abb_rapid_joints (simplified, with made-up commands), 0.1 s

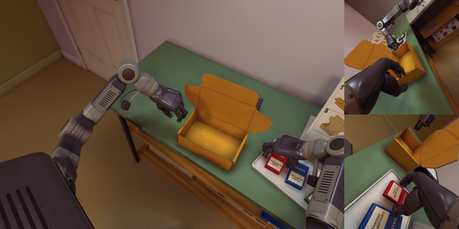R joints 28 78 -56 39 92 -90 -86, 636 -206 843, 14 0 -99, -3 100 0, 65, tips 15 7 124, 24 86 125, 7 87 125, -10 40 66, -21 39 60. L joints 45 66 -48 87 90 -89 -49, 524 167 927, 20 -14 -97, -19 97 -17, 24, tips 15 -27 125, 24 -66 125, 6 -66 125, -10 -40 66, -21 -39 60. Torso joints 441. Base. Camera 140 -143 1598, 46 39 -80, 61 -79 -3
T_ROB_R: MoveAbsJ [27.6,77.8,-56.0,39.0,92.0,-90.0,-86.4], v10, fine, tool0;
T_ROB_R: g_MoveTo 64.5;
T_ROB_R: Set_thumb [15.3,7.0,124.1];
T_ROB_R: Set_index [23.7,86.3,125.2];
T_ROB_R: Set_middle [6.6,86.6,125.2];
T_ROB_R: Set_ring [-9.5,40.0,65.8];
T_ROB_R: Set_little [-21.0,38.7,60.0];
T_ROB_L: MoveAbsJ [45.3,65.8,-48.1,87.4,89.7,-88.8,-49.1], v10, fine, tool0;
T_ROB_L: g_MoveTo 23.8;
T_ROB_L: Set_thumb [15.0,-27.3,124.6];
T_ROB_L: Set_index [24.0,-66.0,125.2];
T_ROB_L: Set_middle [6.4,-66.3,125.4];
T_ROB_L: Set_ring [-9.9,-40.2,66.4];
T_ROB_L: Set_little [-21.1,-38.8,59.7];
Set_torso [441.1];
Set_base [0.0,0.0,0.0];

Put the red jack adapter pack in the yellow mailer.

T_ROB_R: g_MoveTo 60.8;
T_ROB_R: Set_thumb [15.3,11.8,124.1];
T_ROB_R: Set_index [23.7,82.0,125.2];
T_ROB_R: Set_middle [6.6,82.7,125.2];
T_ROB_R: Set_ring [-9.6,40.9,65.2];
T_ROB_R: Set_little [-20.8,38.7,60.0];
T_ROB_L: g_MoveTo 23.9;
T_ROB_L: Set_thumb [15.4,-27.0,124.8];
T_ROB_L: Set_index [24.2,-66.1,125.3];
T_ROB_L: Set_middle [6.3,-66.0,125.7];
T_ROB_L: Set_ring [-10.0,-40.7,65.8];
T_ROB_L: Set_little [-21.1,-38.9,59.4];
